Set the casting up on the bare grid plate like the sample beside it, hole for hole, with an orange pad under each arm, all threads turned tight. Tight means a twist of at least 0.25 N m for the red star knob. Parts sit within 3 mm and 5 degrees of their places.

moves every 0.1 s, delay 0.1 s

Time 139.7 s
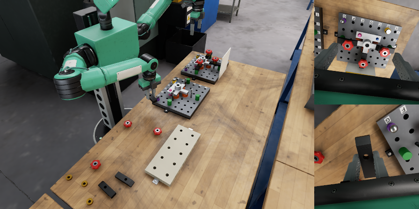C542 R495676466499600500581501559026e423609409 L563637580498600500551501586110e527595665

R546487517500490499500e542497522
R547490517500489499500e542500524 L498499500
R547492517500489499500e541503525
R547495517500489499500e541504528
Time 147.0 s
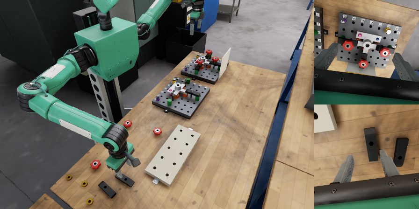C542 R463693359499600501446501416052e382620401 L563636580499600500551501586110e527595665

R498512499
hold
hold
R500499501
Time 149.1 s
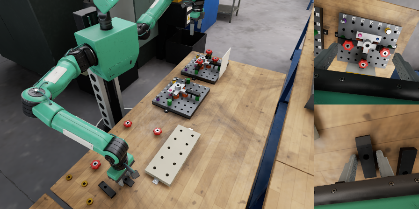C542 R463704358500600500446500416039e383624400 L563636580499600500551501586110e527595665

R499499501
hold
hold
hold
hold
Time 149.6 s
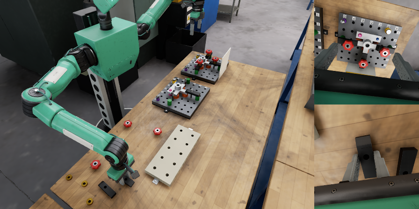C542 R463704358500600500446500416025e383624400 L563636580499600500551501586110e527595665

hold
hold
R500485502
R501471504500499500500
R504460513500497500500
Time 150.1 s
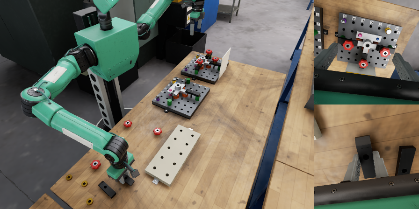C542 R463698359500600500447500415026e382622400 L563636580499600500551501586110e527595665

R508455523500495500500e499479504
R513459532500491500500
R516466539500487501500
R518476544500483501500
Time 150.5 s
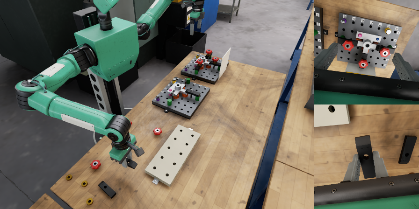C542 R469682372500600499459499409026e382614402 L563636580499600500551501586110e527595665

R520481546501480500500
R520486548501479500500
R520489548500479500500e518490503
R520492549500480500500e520491503
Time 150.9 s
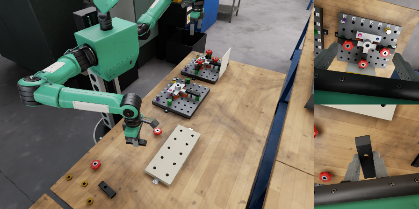C542 R479675392499600499489499401026e387610403 L563636580499600500551501586110e527595665

R521495550501479500500e523493503
R521497549501479500500e526494504
R521498549500479499500e527494505
R520498549500479499500e529494506
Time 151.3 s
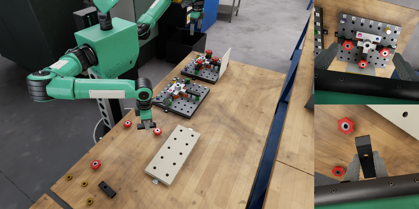C542 R490674413500600499521500402026e398607404 L563636580499600500551501586110e527595665

R520498549500479500500
R521498549501479500500
R520499548501480500500
R520499549500479500500
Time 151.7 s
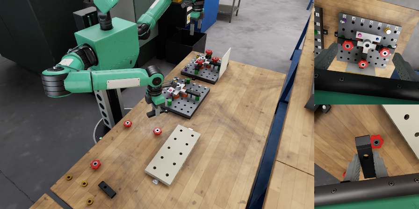C542 R500674435500600500551500414026e412605407 L563636580499600500551501586110e527595665

R520499548500479500500e538496515
R520498549500480499500e538496517
R520498549500481499500e538499518
R520498548501484500500e538499520
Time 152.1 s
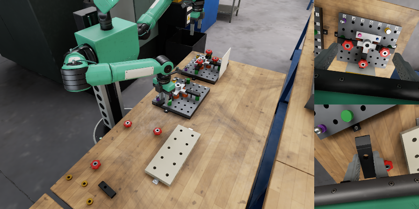C542 R511674456500600499575500434026e429604414 L563636580499600500551501586110e527595665

R520499547501487500500e538499523
R517501543500491500500
R514504537500495499500
R508508522500498499500
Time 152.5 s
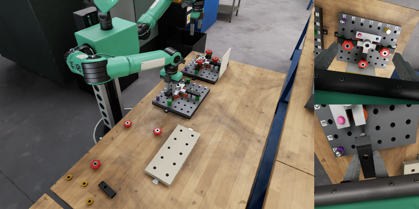C542 R520675475500600500584500445026e444604423 L563637580498600500551501586110e527595665

R503510509
R500507502
hold
hold
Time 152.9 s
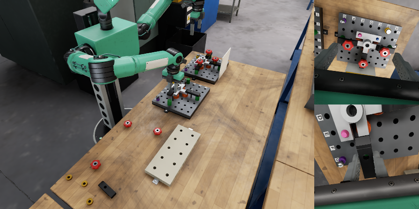C542 R521679477500600500584500446026e447606424 L563636580499600500551501586110e527595665

R498498500
hold
hold
R498498499
R497498498
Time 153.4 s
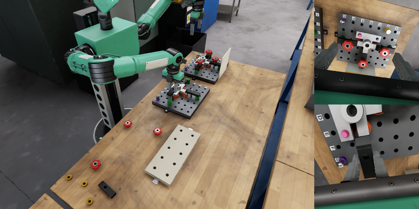C542 R521679477500600500584500446026e447605424 L563636580498600500551501586110e527595665

hold
hold
hold
R499501500
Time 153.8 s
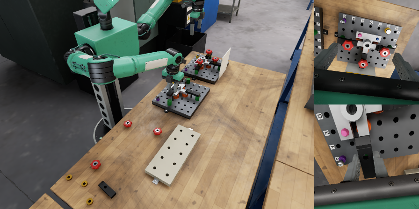C542 R520679477500600500584500446026e446605424 L563636580498600500551501586110e527595665

R499503500
R499505500
R499506500
R499507500
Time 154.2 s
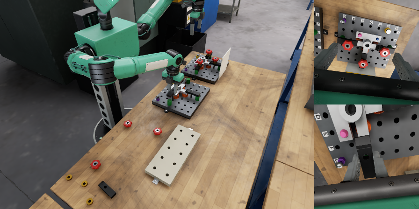C542 R521681477500600500584500446026e447607424 L563636580498600500551501586110e527595665

R498509500
R498510500
R498510500
R499509500
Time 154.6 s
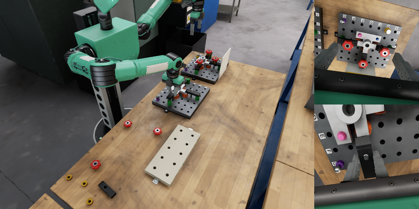C542 R520686477500600500584500446026e448609423 L563636580498600500551501586110e527595665

R499507500
hold
R498500500
hold
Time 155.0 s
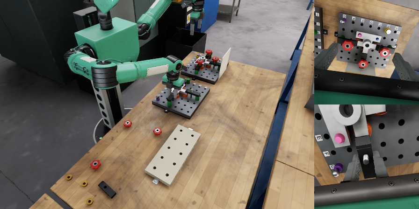C542 R521688477500600500584500446026e448611423 L563636580498600500551501586110e527595665

hold
R499499500500500500510
R499499500500500500509
hold
hold
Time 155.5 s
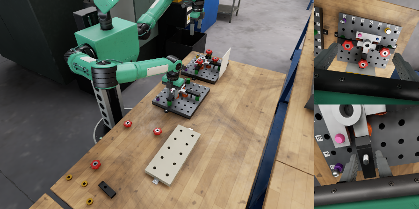C542 R521688477500600500584500446035e448611423 L563636580498600500551501586110e527595665

R498492499
R498480500
R496473495e492486499
R491476485500501500503e486487494
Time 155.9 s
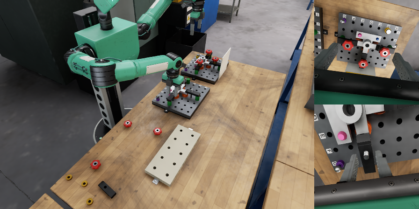C542 R520681476500600500584500446035e446607423 L563637580498600500551501586110e527595665

R484484473500503500508e477494485
R477492460500507500500e467498478
R473498452500511500506e462501476
R472500451500514500500e460502477
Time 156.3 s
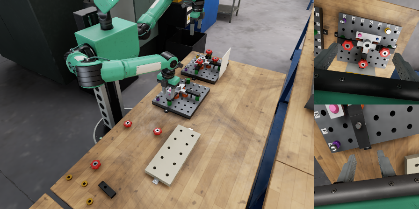C542 R511677460500600500578500437049e432605415 L563636580498600500551501586110e527595665

R472499451500517500503e459502480
R472499451500520500500e459502483
R472499451500522501500e460503485
R472499452500522501500e461504487
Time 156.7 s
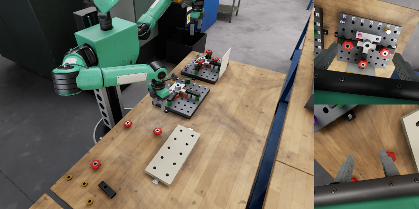C542 R498677439500600500556500417052e412606407 L563636580498600500551501586110e527595665

R472500451500522500500e461505489
R472500450500521500500e462505491
R472499451499521500500
R473499452499522500500
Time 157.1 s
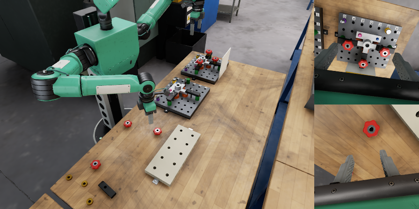C542 R486677418500600500526500403052e395608404 L563636580498600500551501586110e527595665

R473499451500522500500
R473499451500521500500
R473500452499521500500e475505499
R472500451499521501500e479504500
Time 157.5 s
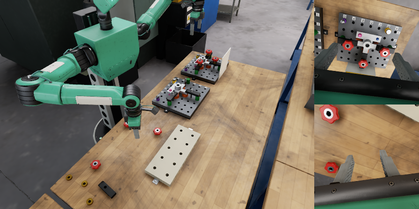C542 R473678396500600500493500400052e381612403 L563636580499600500551501586110e527595665

R472499452500521501500e481505500
R473500452500522500500e483506500
R473502452499522500500e486507500
R473504452499521500500e489507500
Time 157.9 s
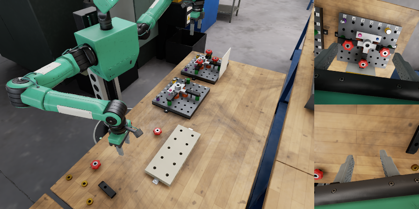C542 R461678376500600501461500408052e372614403 L563636580499600500551501586110e527595665

R473509452500519500500e492506500
R474514453500516500500
R476522457499513500500
R480531465499508500500
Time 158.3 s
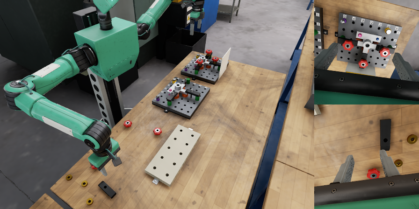C542 R449685355500600501439501421052e370618403 L563636580499600500551501586110e527595665

R486533475499504500500
R493528488499502500500
R498519497
hold
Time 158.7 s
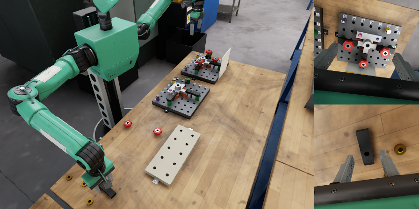C542 R444697348500600501435500424052e371623402 L563636580499600500551501586110e527595665

R500500501
hold
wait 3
R500499502
R501499502
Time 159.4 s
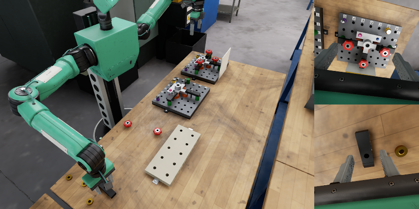C542 R445698348500600500435500424052e371623402 L563636580499600500551501586110e527595665

hold
hold
R499499501
R499500501
R499505501
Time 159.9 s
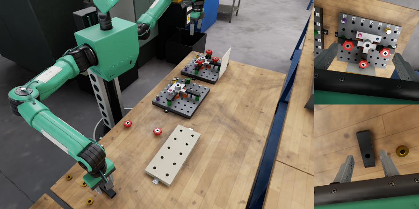C542 R445698349500600500435500424052e371623402 L563636580499600500551501586110e527595665

R499510501500499500487
R499511501
R499509501
R499506500
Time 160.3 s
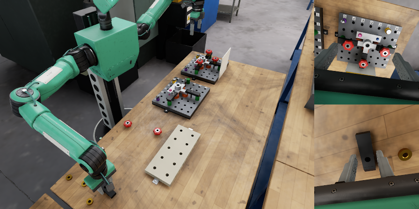C542 R445703349500600500436500423039e371625401 L563636580499600500551501586110e527595665

R499504500
hold
hold
R499499501500500500461
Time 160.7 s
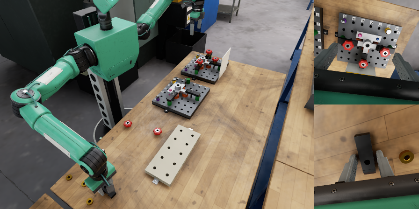C542 R445704349500600500436500423039e372626401 L563636580499600500551501586110e527595665

hold
hold
hold
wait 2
R500485502
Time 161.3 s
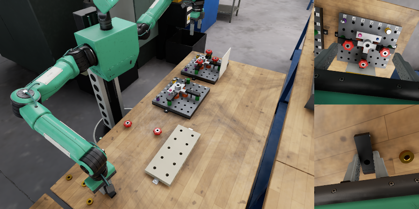C542 R445704349500600500436500423026e372626401 L563636580499600500551501586110e527595665

R502471505e500486502
R507459513500499500500e499482503
R511454523500497500500
R516459532500495500500
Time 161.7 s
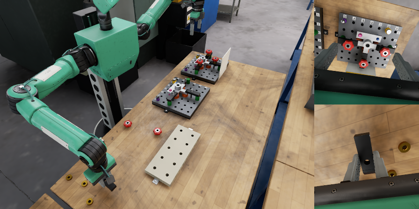C542 R448689354500600500438500422026e370619403 L563636580499600500551501586110e527595665

R520467538500492500500
R523476542500490501500
R524482545500488500500
R524487547500486500500e513489501
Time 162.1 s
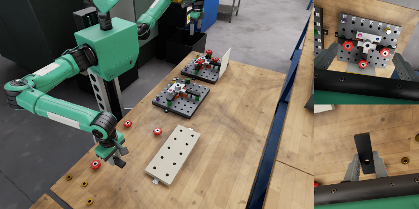C542 R458678371499600500450499413026e371615403 L563636580499600500551501586110e527595665

R525489548501484500500e517488501
R526492548501484500500e520491500
R526495548500484499500e522492500
R526497548500484499500e524492501
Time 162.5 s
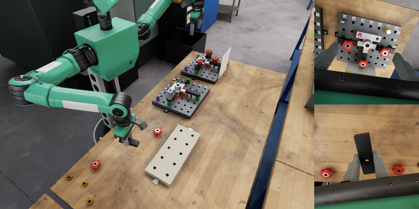C542 R471675392499600500472499404026e379610403 L563636580499600500551501586110e527595665

R525498548501483500500e528494501
R525498547501484500500e530494502
R526498548500484500500e532493503
R525499548500484500500e534493505
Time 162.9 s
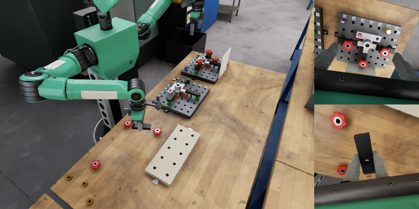C542 R483674412499600500497500400026e392607404 L563636580499600500551501586110e527595665

R525499548501484499500e535494506
R525498547501484499500e537494508
R525498547500484500500e539494510
R525499548500484500500e541496512
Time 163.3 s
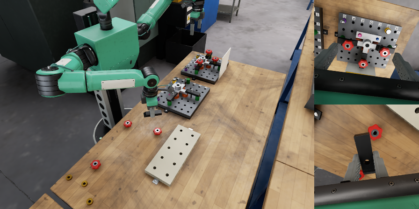C542 R496674433499600500522500402026e408604407 L563636580499600500551501586110e527595665

R525499548500484499500e541497514
R525498547500484499500e541497516
R525498546501484500500e541499518
R525498547501484500500e541500520
